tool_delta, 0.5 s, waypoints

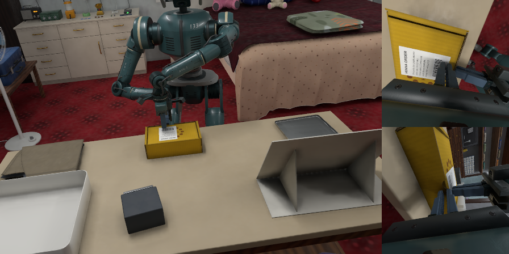R -164 726 1275, 9 23 -97, 2 -97 -23, 8. L -173 706 1234, 0 100 -1, -10 1 100, 4. Base. Camera 1593, -4 51 86, 100 8 0

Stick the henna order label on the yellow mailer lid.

R499498502501500500501 L468414497522500500503 B500500500
